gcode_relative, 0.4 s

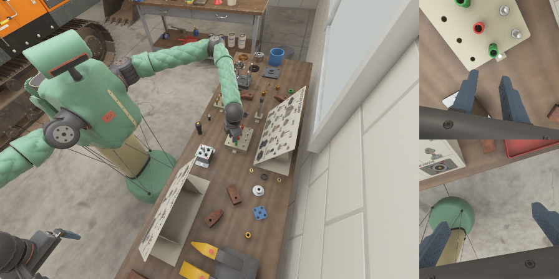R 507 -580 359, 0 0 -100, 0 -100 0, 110. L 773 165 123, -1 0 -100, 75 -67 -1, 29. Base. Camera 968 -386 984, -30 48 -83, 90 42 -8

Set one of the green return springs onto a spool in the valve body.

T1 G91 G1 X0.3 Y0.4 Z0.2
T2 G91 G1 X12.5 Y11.8 Z-18.9
